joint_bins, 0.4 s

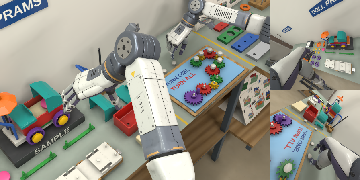R joints -14 64 23 70 99 -76 -75, 392 -616 61, 0 0 -100, 74 68 0, 18, tips 15 24 124, 15 70 125, 7 44 73, -10 40 66, -21 40 59. L joints 99 13 -70 80 61 -97 60, 625 -2 419, 0 0 -100, -100 0 0, 96, tips 15 12 123, 21 -106 124, 4 -106 125, -13 -107 122, -28 -104 102. Torso joints 724. Base. Camera 484 548 1074, 5 -68 -73, -100 -9 1

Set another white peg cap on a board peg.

149 127 107 111 128 121 107 48 128 128 128 128 128 128 128 128 128 128 128 128 128 127 129 128 128 128 127 128 128 128 255 128 128 128 128 128 128 128 128 128 128 128 128 128 128 128 128 128 128 128
